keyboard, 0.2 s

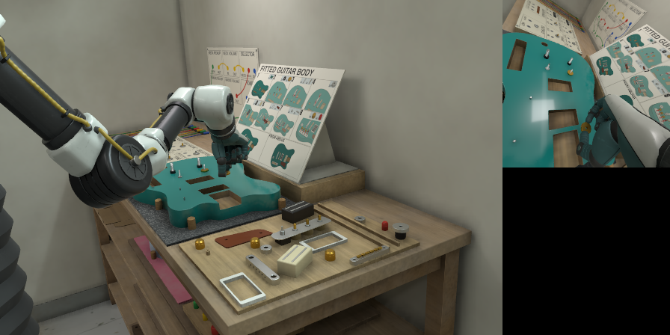R -85 343 1046, 0 100 0, 17 0 99, 7, tips 18 31 106, 18 62 108, 7 44 65, -10 42 58, -22 41 52. Base. Camera 1272, -2 30 95, 100 7 0

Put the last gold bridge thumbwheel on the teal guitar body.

> a33 w32 q2 x4
